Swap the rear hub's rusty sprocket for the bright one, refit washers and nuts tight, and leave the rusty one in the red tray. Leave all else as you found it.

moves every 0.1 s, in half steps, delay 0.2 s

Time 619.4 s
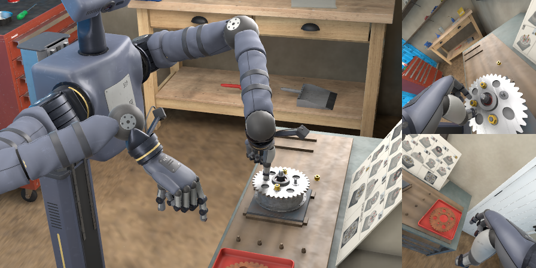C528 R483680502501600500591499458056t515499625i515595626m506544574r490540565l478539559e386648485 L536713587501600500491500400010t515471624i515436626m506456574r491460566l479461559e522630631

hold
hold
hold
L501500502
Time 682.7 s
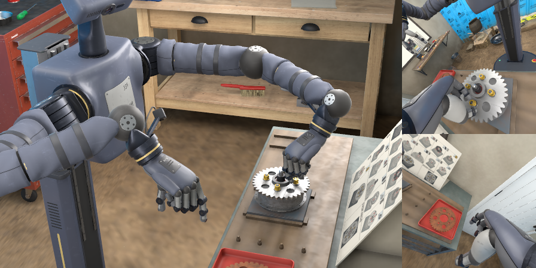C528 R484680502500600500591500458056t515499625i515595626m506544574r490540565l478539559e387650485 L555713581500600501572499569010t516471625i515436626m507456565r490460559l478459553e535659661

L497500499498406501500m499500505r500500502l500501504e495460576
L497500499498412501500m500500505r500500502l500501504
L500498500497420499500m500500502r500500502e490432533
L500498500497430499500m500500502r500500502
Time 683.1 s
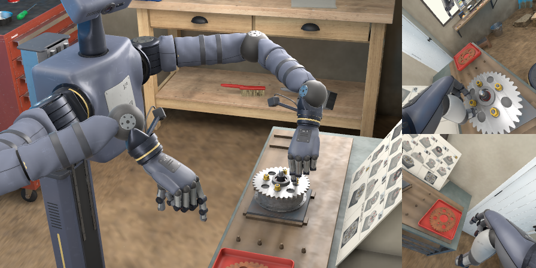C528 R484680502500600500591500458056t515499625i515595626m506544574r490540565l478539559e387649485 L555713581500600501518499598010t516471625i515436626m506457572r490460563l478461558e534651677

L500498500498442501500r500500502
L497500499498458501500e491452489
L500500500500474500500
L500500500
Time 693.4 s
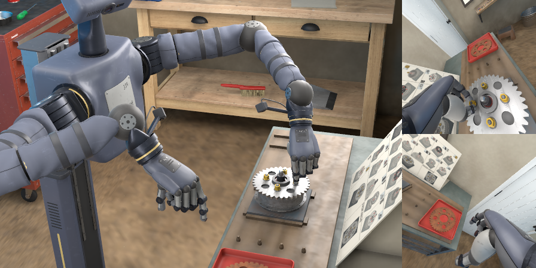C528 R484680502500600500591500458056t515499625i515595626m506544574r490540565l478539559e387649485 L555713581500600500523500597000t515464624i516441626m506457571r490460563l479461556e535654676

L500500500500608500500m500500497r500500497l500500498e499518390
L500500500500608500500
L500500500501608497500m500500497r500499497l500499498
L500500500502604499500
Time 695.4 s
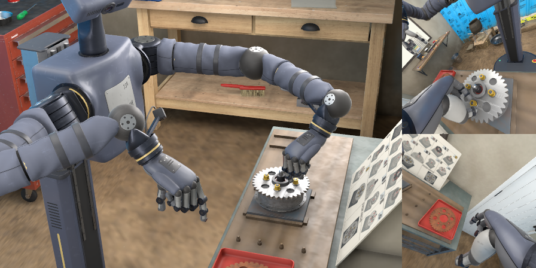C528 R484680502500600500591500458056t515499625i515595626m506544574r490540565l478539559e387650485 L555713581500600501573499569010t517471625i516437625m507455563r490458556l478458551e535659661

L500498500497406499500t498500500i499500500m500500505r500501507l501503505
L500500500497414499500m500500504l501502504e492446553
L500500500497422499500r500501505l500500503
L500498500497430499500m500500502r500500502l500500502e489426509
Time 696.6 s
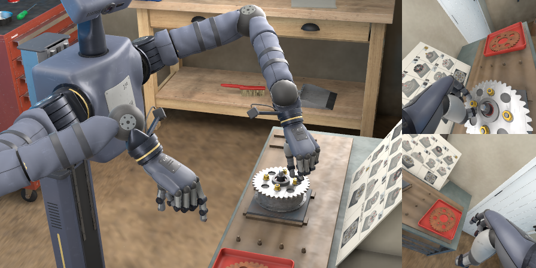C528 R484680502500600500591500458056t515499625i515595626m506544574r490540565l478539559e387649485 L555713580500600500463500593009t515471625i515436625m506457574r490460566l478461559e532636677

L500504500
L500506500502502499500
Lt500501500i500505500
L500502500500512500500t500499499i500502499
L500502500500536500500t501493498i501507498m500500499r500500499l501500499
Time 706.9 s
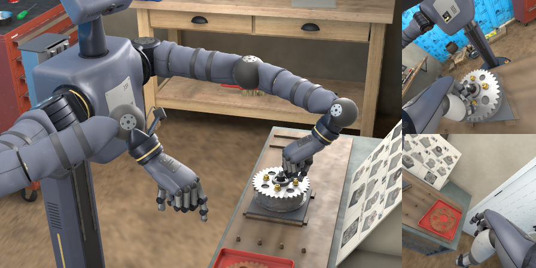C528 R484680502500600500591500458056t515499625i515595626m506544574r490540565l478539559e387650485 L555713580499600499600501491001t516465624i516442625m507456566r490460558l478459553e526660629

Li502511496m500499498r500499499
Li502510496m500499499
Lt501493498i501505498
L500496500t501500500i499500500m500501501r500501500
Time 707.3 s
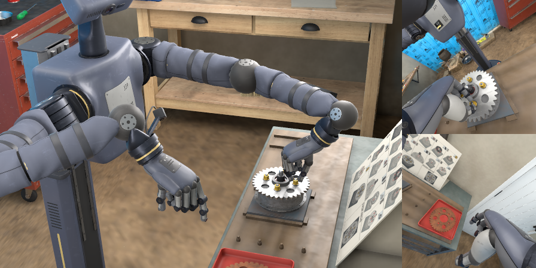C528 R484680502500600500591500458056t515499625i515595626m506544574r490540565l478539559e387650485 L555713581499600500599501486001t515465624i516442625m507455563r490458556l478459551e525660628

L500494500500484500500t500502500i499498500
L501496502500460500500t500503500i499497500
L503500503499434498500t500504500i500496500
L503500503499412498500t500504500i500498500m500500501r500500501l500500501e542496619
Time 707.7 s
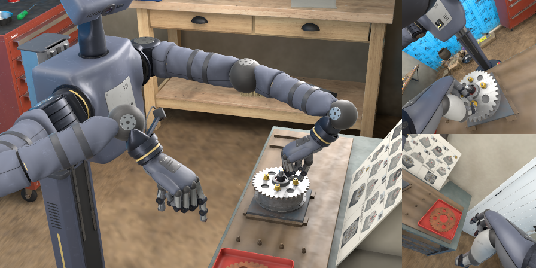C528 R484680502500600500591500458056t515499625i515595626m506544574r490540565l478539559e387650485 L555713580500600500600500500004t516467625i516441625m507456564r490459556l478459551e528660633

L501500502500398500500i500498501m500500502r500500503l501502503
L499498503498394501500i499498501m500501507r500501503l501502505e525492631
L498498501498404501500t499500500m500500505r500501506l500501503
L500498500498418501500l500500502
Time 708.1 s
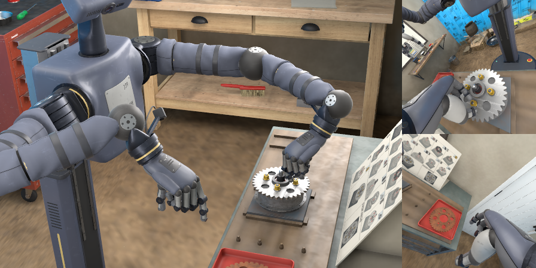C528 R484680502500600500591500458056t515499625i515595626m506544574r490540565l478539559e387650485 L555713581500600501582499557009t516471625i516437625m507456565r490459558l478460553e535659659

L500500500497438499500m500500502l500500502
L500500500497458499500r500500502
L500500500497476499500m499500502r500500502l500500502e499488522
Lm499500502l500500502
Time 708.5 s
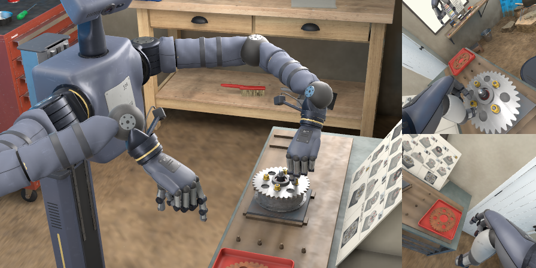C528 R484680502500600500591500458056t515499625i515595626m506544574r490540565l478539559e387650485 L555713581500600501540499591009t515471625i515436626m507457570r490460563l478460557e535657673

L500500500m500500502r500499502
Lm500500502
Lt500498500i500502500m500499502l501500501
L500504500t500494500i501506500
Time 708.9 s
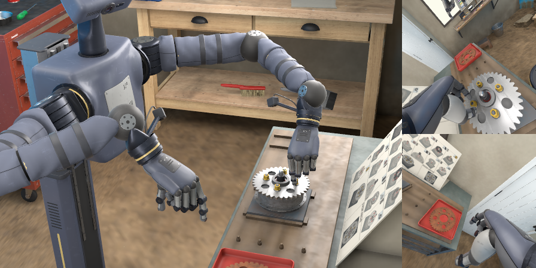C528 R484680502500600500591500458056t515499625i515595626m506544574r490540565l478539559e387650485 L555713581500600500534500594009t515471625i515436626m506457572r490460566l478461559e535655674

L500510500i501506500
L500510500501502502500t500494500i501507500
L500506500t500498499i500503499
L500502500500502500500t502485495i503516494m500500499r500500498l500500499
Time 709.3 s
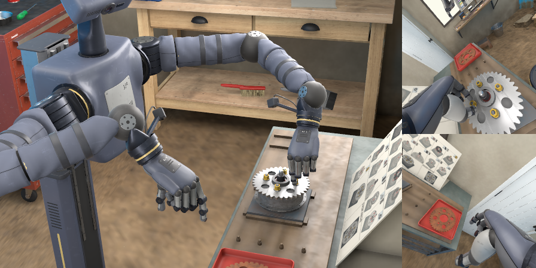C528 R484680502500600500591500458056t515499625i515595626m506544574r490540565l478539559e387650485 L555714581500600500534500594003t515466625i516441626m506456574r490460566l479461559e535656674

Lt504472488i505527487m500500497r500500497l500500497
L501500502500510500500t505465483i507533482
L501500502500522500500m500500497r500500497
L500500500500538500500i507533481m500500497r500500497l501500498
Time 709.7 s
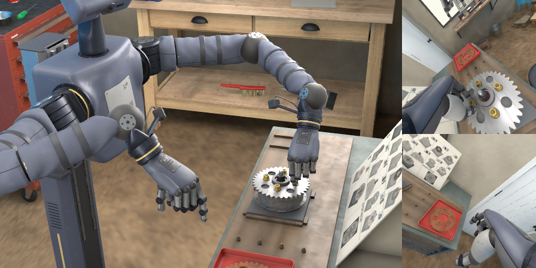C528 R484680502500600500591500458056t515499625i515595626m506544574r490540565l478539559e387650485 L555714581500600500536500593000t515465624i517443626m506456572r490460564l479460558e535657673

L500500500500552500500m500500497l501499498e501506452
L500500500500560500500m500500497r500500497l501499498
L500500500502562499500i507533482m500500497r500500497l500500498
L500500500502556499500
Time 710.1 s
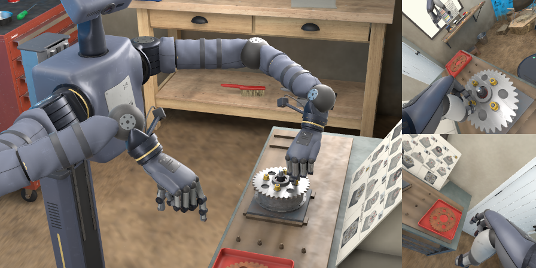C528 R484680502500600500591500458056t515499625i515595626m506544574r490540565l478539559e387650485 L555714581500600500563500577000t515464624i516443625m506456569r490460561l479460555e535659663

L500500500500542500500m500500497r500499497l500500498
L500500500500526500500
hold
Lm500499498r499499499l500499499
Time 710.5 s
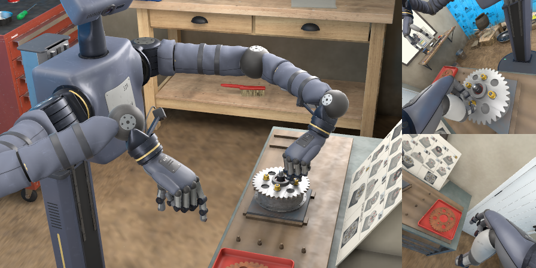C528 R484680502500600500591500458056t515499625i515595626m506544574r490540565l478539559e387650485 L555714581500600500588500548000t515464624i516443625m506456565r491459557l479460552e534661652

hold
Lt504468485i506532483
L500496500t502484495i503516494
L500490500t500501500i499500500m500501501r501500500l500501500
L501488502t500502500i499499500
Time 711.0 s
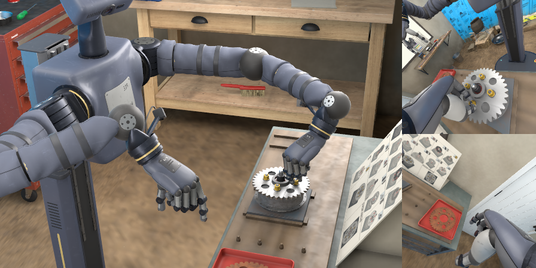C528 R484680502500600500591500458056t515499625i515595626m506544574r490540565l478539559e387650485 L555714580500600500588500547001t515464624i516443626m506455563r490458557l479459551e534661652

Lt500502499i499498499
L498494501500484500500t500503499i500497499
L500500500500460500500t500506500i500494499m500500502r499501502l501500502e508490549
L501502502500434500500m500501505r499501504l501501505
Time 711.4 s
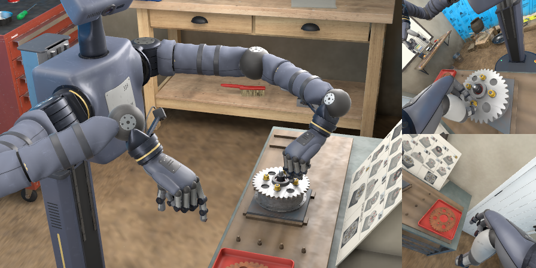C528 R484680502500600500591500458056t515499625i515595626m506544574r490540565l478539559e387650485 L555713581500600500587500549003t515466624i516441625m507456564r491458557l478460552e534660654

L501500502500412500500t500503501m500501504
L499498503499410498500m500500502r500501506
L498498501497422499500m500500502l500500502e497468569
L497498499498440501500t500499500i499501501r500500504l500500502
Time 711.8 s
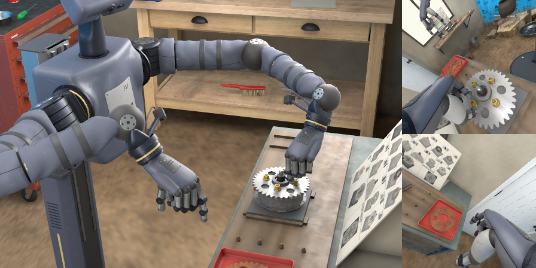C528 R484680502500600500591500458056t515499625i515595626m506544574r490540565l478539559e387650485 L555713581500600501544499590011t515472624i516435625m507457568r490460561l479461556e535657671

L499500498498460501500m500500502r500500502
L500502500500478500500m500500502l500500502
Lm500500502r500500501
Lm500500502
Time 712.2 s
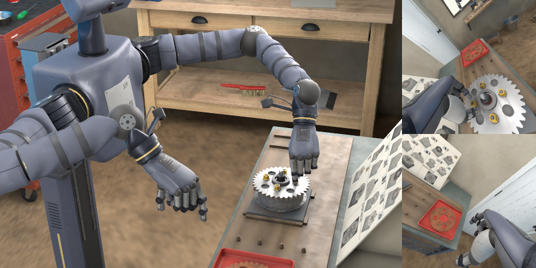C528 R484680502500600500591500458056t515499625i515595626m506544574r490540565l478539559e387649485 L555713580500600500512500599010t515471625i515435626m507457570r490460565l479461558e534652677

Lm500500502
Lt500499500i500502500m499500503
L500504500t500495500i501507500
L501512502
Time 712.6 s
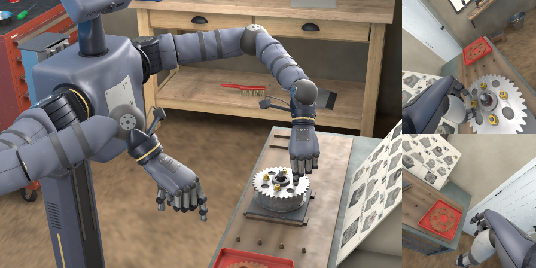C528 R484680502500600500591500458056t515499625i515595626m506544574r490540565l478539559e387649485 L555712581500600500512500599010t515471625i515436626m507457573r490460566l479461559e534652678

L501512502500502500500t500495500i501507500
Lt500495500i500503500
Lt500495500i500502499
L500500500500502500500t500492497i502512496m500500499r500500499
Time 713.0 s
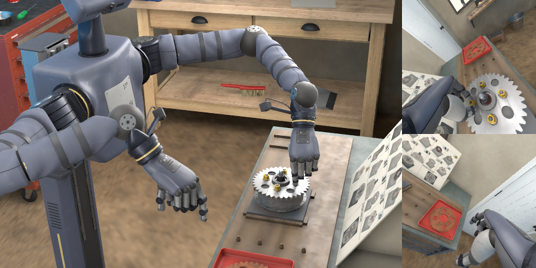C528 R484680502500600500591500458056t515499625i515595626m506544574r490540565l478539559e387649485 L555714581500600500513500599002t515466625i516441627m506457575r490460566l479461559e534653677

L500502500500510500500t502479491i505525489m501500497r500500497l500500498
L500502500500522500500t504469484i507535481l501500497
L500500500500538500500t504467483i508536480m500500497r500500497
L498500501500552500500m500500497r500500497l501499497
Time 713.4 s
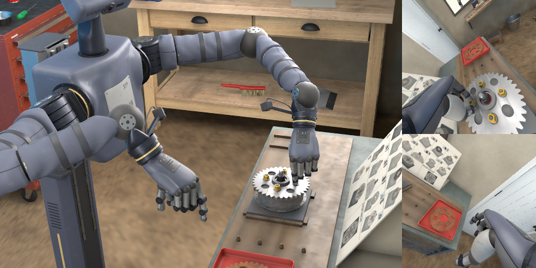C528 R484680502500600500591500458056t515499625i515595626m506544574r490540565l478539559e387649485 L555714581500600500521500598000t516464624i516443626m507457572r490460564l479461558e535655676

L498500501500560500500t503468484m500500497r500500497e502520454
L500500500500564500500m500500497r500500497l500500498
L500500500500556500500m500500497r500500497l500500498
L498500501500542500500
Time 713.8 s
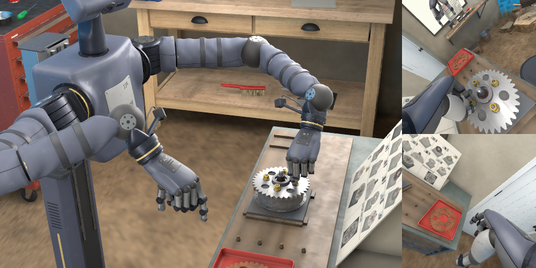C528 R484680502500600500591500458056t515499625i515595626m506544574r490540565l478539559e387649485 L555714581500600500560500580000t516464624i516443626m507456569r490460560l479460555e535659667

L499498503500526500500m500500497r500499498l500499498
hold
Li507535481m500500497r500499498l500499498
L498500501502500499500
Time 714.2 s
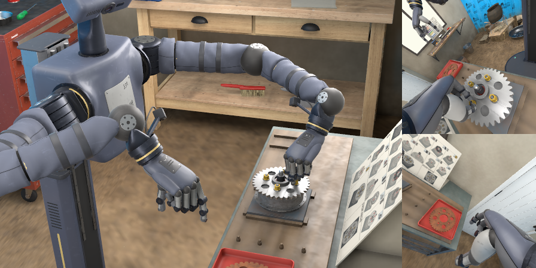C528 R484680502500600500591500458056t515499625i515595626m506544574r490540565l478539559e387649485 L555714580500600499575501566000t518464624i516443626m507456565r490459558l479459552e535661660

hold
Lt500469485i507534482m500499499r499499500
L499494503t500484494i503517493r500499500
L499488503t500501500i500499500m500500501r500500501e501488502
L499488503t500502500i500499500m500501501r500501500e501484502
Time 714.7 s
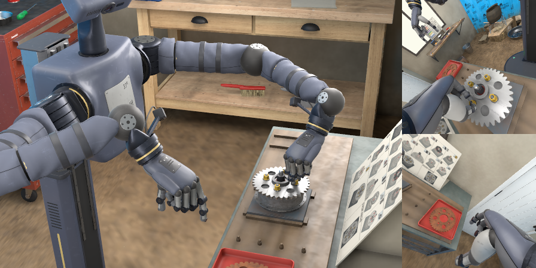C528 R484680502500600500591500458056t515499625i515595626m506544574r490540565l478539559e387649485 L555714580500600500575500566000t518464624i516443626m507456564r490459556l478459551e535661660

L498488501t500503500i500498500e502488499
Re502504499 L498494501500486500500t500503500i500497500e502498514
L502498499500464500500t499505500i499493499m500500502r500500502l500501501
L503502501500450500500i499495499m500500504r500501503l500502505
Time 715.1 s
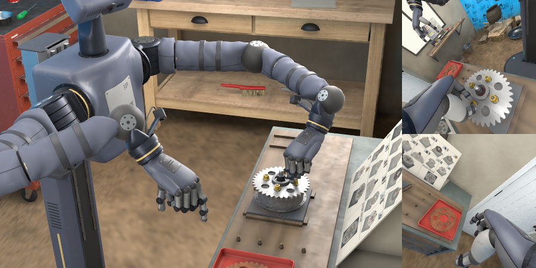C528 R484680502500600500591499458056t515499625i515595626m506544574r490540565l478539559e387650485 L555713581500600500574500567004t517467624i516440626m507456565r490459557l478459551e535659661

L501502502500444500500t498503500r500498505l500501504
L498498501499452498500r500500506e498482546
L498498501497466499500m500500502l501500502
L500500500498480501500m500500502r500502503
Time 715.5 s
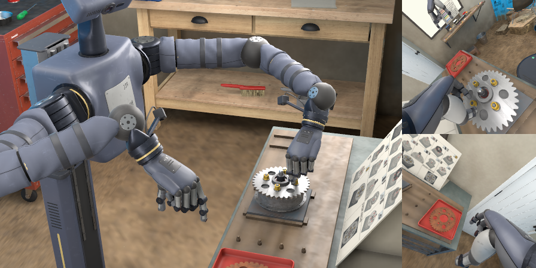C528 R484680502500600500591500458056t515499625i515595626m506544574r490540565l478539559e387650485 L555713581500600501542499591011t516471624i515435625m507456568r490459562l478460555e535657672

Lr500500502l500500502
L500500500m500500502r500500502l500500502
Lm499500502
Lm499500502l500500502
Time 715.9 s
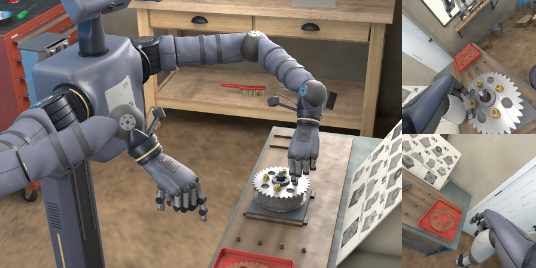C528 R484680502500600500591500458056t515499625i515595626m506544574r490540565l478539559e387650485 L555713581500600500534500594011t515471624i515435625m507457571r490460566l478460558e535656674

L500500500500486500500m500500502
L500500500500466500500m500500502
L500498500500448500500i500501500m500500502e495456524
L500500500502436499500
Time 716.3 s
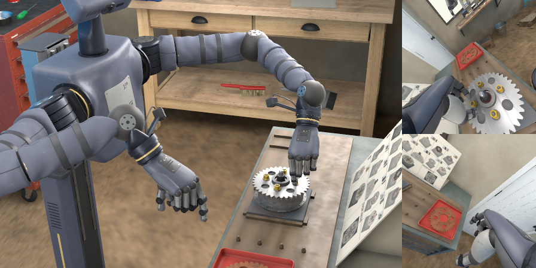C528 R484680502500600500591500458056t515499625i515595626m506544574r490540565l478539559e387650485 L555713581500600500517500598011t515472624i515434625m506457573r490460566l478460559e535654676

L500498500500434500500e490428507
L498498501498438501500
L498498501500448500500
L500500500500468500500
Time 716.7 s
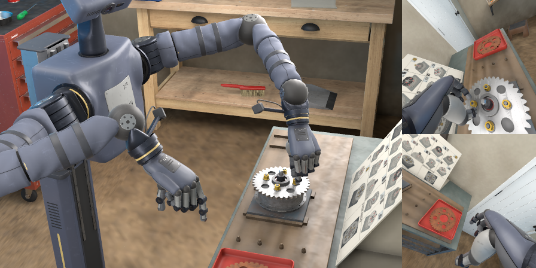C528 R484680502500600500591500458056t515499625i515595626m506544574r490540565l478539559e387650485 L555713581500600500476500597011t515472624i515435625m506457574r490460566l478460559e533640678

hold
L500500500
hold
Lt499497500i500504500
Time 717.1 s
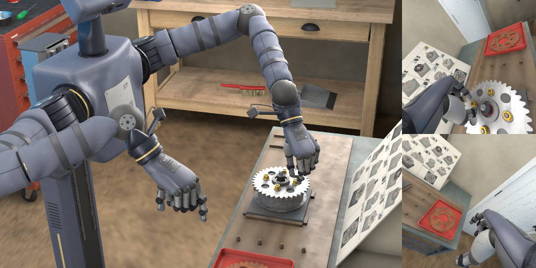C528 R484680502500600500591500458056t515499625i515595626m506544574r490540565l478539559e387650485 L555713581500600500462500593011t515472624i515435625m506457574r490460566l478460559e532636677

L500506500t500496500
L500512500t500496500i501505500
L501510502500502500500t500496500i501505500
L501504502t500496500i501505500
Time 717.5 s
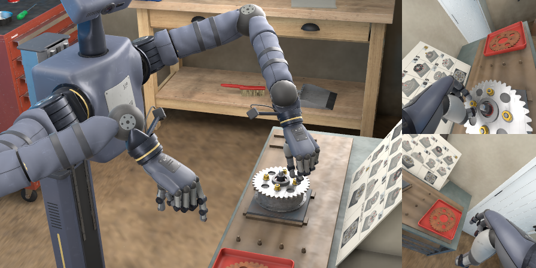C528 R484680502500600500591500458056t515499625i515595626m506544574r490540565l478539559e387650485 L555714581500600500463500593005t515468624i516439625m506457574r490460566l478460559e532636676

Li500505500
L498500501500504500500t500495499i501507498
L500500500500514500500t501482493i503519492m500500498r500500497l501500498
L500502500500528500500t504470486i506530484m500500497
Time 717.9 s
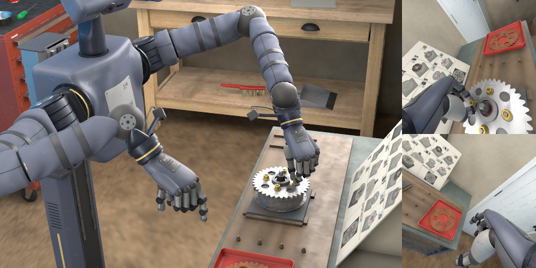C528 R484680502500600500591500458056t515499625i515595626m506544574r490540565l478539559e387650485 L555714581500600500464500593002t515466625i516441626m506457574r490460566l478460559e532637677

L501500502500544500500t504468484i507532482m500500497r500500497l501500497
L499500503500556500500t503467484i507532482m500500497r500500497
L498500501500562500500i507533482m500500497l500500498
L498500501500564500500m500500497r500500497l500500498
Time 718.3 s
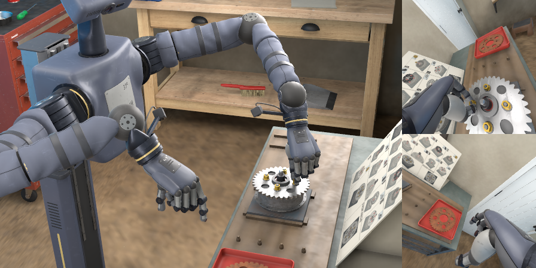C528 R484680502500600500591500458056t515499625i515595626m506544574r490540565l478539559e387650485 L555714581500600500493500600000t518464624i516443625m506457571r490460563l479460556e534646678

L496500502500552500500t499468485m500500497r500500497l500499498e505530476
L496500502500538500500
L496500502500522500500t497469485m500500497r500499497l500499498
hold
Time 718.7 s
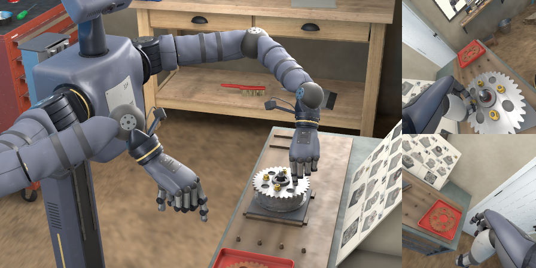C528 R484680502500600500591500458056t515499625i515595626m506544574r490540565l478539559e387650485 L555714581500600500533500594000t521463624i516442626m506456567r491460559l479459554e535654674

hold
Lt495469485i507534481m500499498r499499499l500499498
L498498501t496476490i505527487
L498492501t499492497i502510497m500500499r500499500l501500500
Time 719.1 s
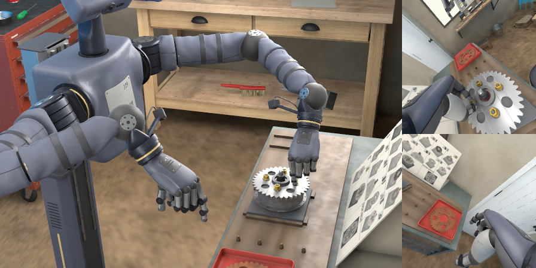C528 R484680502500600500591500458056t515499625i515595626m506544574r490540565l478539559e387650485 L555714581499600500534501594000t519463624i516443625m506456564r490459557l478459552e535655674

L508486499t503502500i499495501m500501501r501501501l500501501
L510488498501498497500t503504500i498494501
L508494499501494497500t500506501i498493501
L503500501500480500500t500506500i499494500
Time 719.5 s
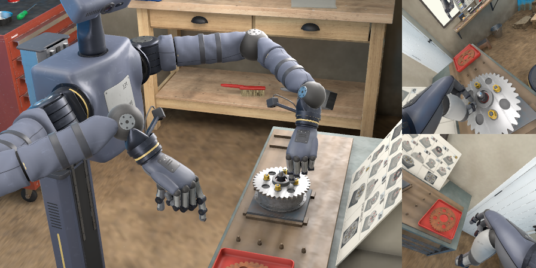C528 R484680502500600500591500458056t515499625i515595626m506544574r490540565l478539559e387650485 L555713581500600500534500594000t521463623i516443625m506456565r491459558l478459552e535654674

L501498502500462500500t497506501i499494500m500500502r499500503l501501502
L501498502499444498500t496504501m500502504r499500504l501502503e493454525
Re501494502 L500498500499434498500t496503501i500498500m500500507r500501504l501501505
L497498499500436500500t497501500r500500502
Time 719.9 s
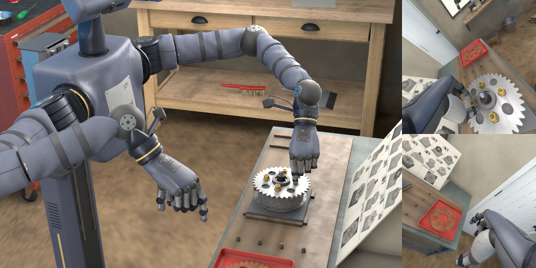C528 R484680502500600500591500458056t515499625i515595626m506544574r490540565l478539559e387650485 L555713581500600500508500600009t518470624i515435626m507457567r490460560l479460554e534649678

L497498499500444500500r500500502l500500503
L500500500500460500500m500500502r500500502
L500500500500474500500m500500502r500500502l500500502
L500500500500486500500r500500502
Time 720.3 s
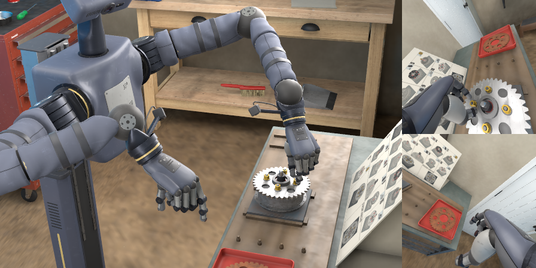C528 R484680502500600500591500458056t515499625i515595626m506544574r490540565l478539559e387649485 L555712581500600500468500595010t516471624i515435625m507457572r490460563l479461558e532636677

hold
Lr500500502
hold
L500500500t500497500i500503500
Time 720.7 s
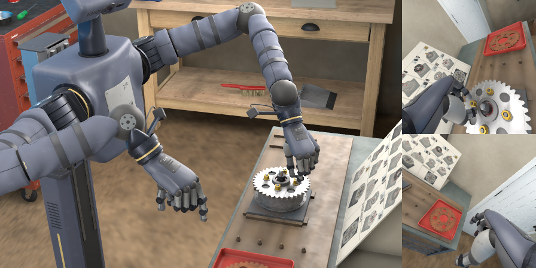C528 R484680502500600500591500458056t515499625i515595626m506544574r490540565l478539559e387649485 L555713581500600500463500593010t515471624i515435625m507457574r490460566l479461559e531634676

L500506500t499496500i500505500
L500512500i500505500
L503510501t500496500i501506500
L503504501500502500500t500496500i501505500
L500500500t500496500i500501500
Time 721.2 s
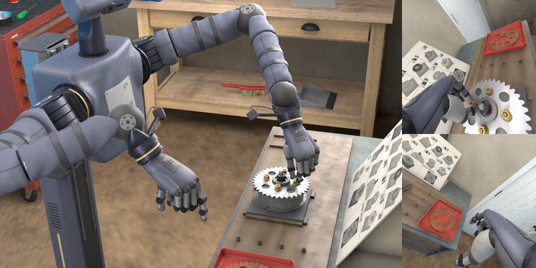C528 R484680502500600500591500458056t515499625i515595626m506544574r490540565l478539559e387649485 L555714581500600500463500593004t515467624i516440626m507457574r490460566l479461559e532635676

L498500501500502500500t501490497i502511496r500500499l500500499
L498500501500512500500t503478491i504524489m500500497r500500497l500500497
L500500500498526501500t505467483i507534481
L500500500498544501500t504469484i506533482m500500497r500500497
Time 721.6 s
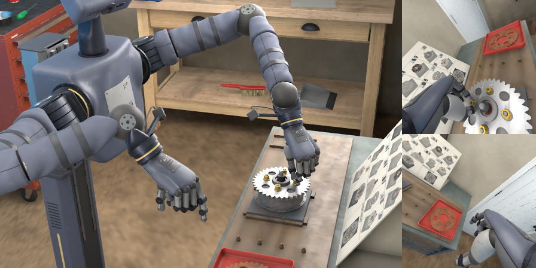C528 R484680502500600500591500458056t515499625i515595626m506544574r490540565l478539559e387649485 L555714581500600500470500595000t515464624i517442625m507457572r491460565l479461558e532636676

L498500501500556500500t504468484i506533482m500500497r500500497l501499498
L500500500500562500500m500500497l501499498
L498500501500562500500t502469485m500500497r500500497l501499498
L498500501500554500500t500469485m500500497r500500497l500500498e505532476
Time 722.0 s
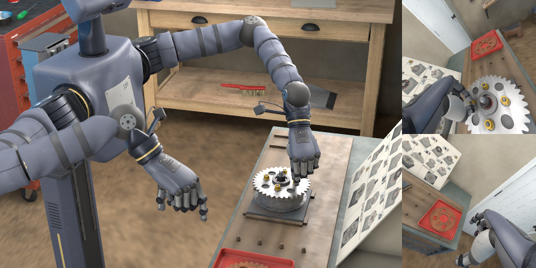C528 R484680502500600500591500458056t515499625i515595626m506544574r490540565l478539559e387649485 L555714581500600500510500599000t519463623i516442625m507456569r491460561l479460555e534649678

L498500501500540500500
L496500502500522500500t496470485m500500497r499499497l500500498
hold
hold
